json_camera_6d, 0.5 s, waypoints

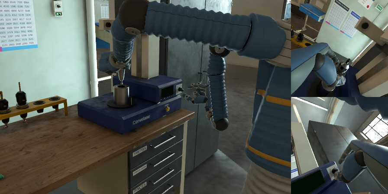R 268 -36 1710, -75 -20 63, 53 -75 39, 23, tips 26 41 198, 28 109 200, 11 70 120, -18 65 107. L -142 -171 1542, 32 21 92, 93 10 -35, 33, tips 26 -33 198, 27 -114 200, 11 -72 101, -19 -69 90. Camera 636, 1 -95 -31
{"right": {"position": [0.268, -0.036, 1.710], "rotation": [-0.394, -0.626, -0.674, 0.529, -0.753, 0.391], "gripper": 0.023, "thumb": [0.026, 0.041, 0.198], "index": [0.028, 0.109, 0.200], "middle": [0.011, 0.070, 0.120], "ring": [-0.018, 0.065, 0.107]}, "left": {"position": [-0.142, -0.171, 1.542], "rotation": [0.161, -0.974, 0.161, 0.932, 0.096, -0.350], "gripper": 0.033, "thumb": [0.026, -0.033, 0.198], "index": [0.027, -0.114, 0.200], "middle": [0.011, -0.072, 0.101], "ring": [-0.019, -0.069, 0.090]}}

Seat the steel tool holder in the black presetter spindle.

{"right": {"position": [0.268, -0.036, 1.710], "rotation": [-0.393, -0.625, -0.674, 0.529, -0.753, 0.390], "gripper": 0.023, "thumb": [0.026, 0.041, 0.198], "index": [0.027, 0.109, 0.200], "middle": [0.011, 0.070, 0.120], "ring": [-0.018, 0.065, 0.107]}, "left": {"position": [-0.145, -0.103, 1.563], "rotation": [0.151, -0.977, 0.152, 0.932, 0.090, -0.351], "gripper": 0.018, "thumb": [0.031, -0.059, 0.193], "index": [0.031, -0.089, 0.195], "middle": [0.011, -0.072, 0.102], "ring": [-0.019, -0.069, 0.090]}}
